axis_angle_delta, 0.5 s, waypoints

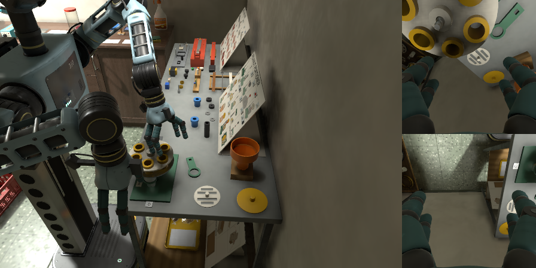R 403 -402 1147, 0 0 -100, 0 100 0, 112, tips 19 -66 131, 19 66 131, -19 66 131, -19 -66 131. L 448 -108 1057, 25 -21 -95, 62 78 -1, 92, tips 19 54 131, 19 -55 132, -19 -54 131, -19 54 132. Base. Camera 588 -749 1631, -5 77 -64, 100 6 0

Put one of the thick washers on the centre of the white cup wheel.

right position: 0.1 0.1 0.0; rotation: -0.84 0.54 -0.02 0.1; thumb: 0.0 0.0 0.0; index: 0.0 0.0 0.0; middle: 0.0 0.0 0.0; ring: 0.0 0.0 0.0
left position: 4.0 13.0 -2.9; rotation: 0.15 0.09 -0.98 38.4; gripper: 4.5; thumb: 0.0 -2.6 -1.9; index: 0.0 2.4 -1.7; middle: 0.0 2.5 -1.8; ring: 0.0 -2.4 -1.8
base: 0.0 0.0 0.0
